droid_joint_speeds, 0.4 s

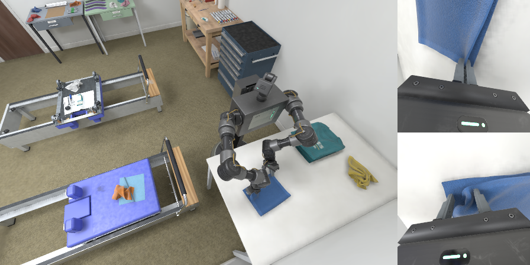R joints 102 32 -123 108 -62 3 152, 497 -253 823, 0 0 -100, -19 98 0, 46. L joints 103 -23 -124 108 -73 -24 -41, 458 -35 822, 55 5 -83, -82 -11 -55, 3. Torso joints 675. Base. Camera 637 -698 2081, -51 20 -84, 39 92 -2

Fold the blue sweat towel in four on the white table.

[0.05, -0.01, 0.02, 0.00, -0.05, 0.04, 0.01, 0.69, 0.00, 0.00, 0.00, 0.00, 0.00, 0.00, 0.00, 1.00, 0.000, 0.000, 0.000, 0.000]
